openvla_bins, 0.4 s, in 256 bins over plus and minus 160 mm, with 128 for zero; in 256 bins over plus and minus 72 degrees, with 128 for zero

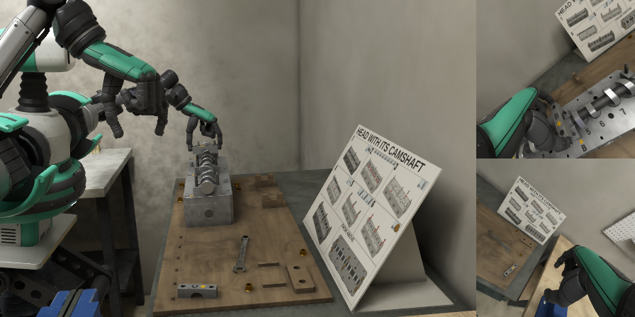R -154 -47 693, 5 97 25, 100 -6 5, 30, tips 15 16 125, 15 78 126, 6 44 74, -10 40 66, -22 39 59. L -98 -38 1347, 5 97 26, -100 6 -6, 49, tips 15 -3 125, 15 -88 126, 6 -45 63, -10 -43 56, -22 -41 51. Base. Camera 1341, -5 -97 -26

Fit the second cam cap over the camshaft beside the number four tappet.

128 128 128 128 128 128 81 128 128 128 128 128 128 128 128 128 128 128 128 128 128 128 130 132 129 127 129 128 90 128 128 128 128 128 128 128 128 128 128 128 128 128 128 128 128 128 128
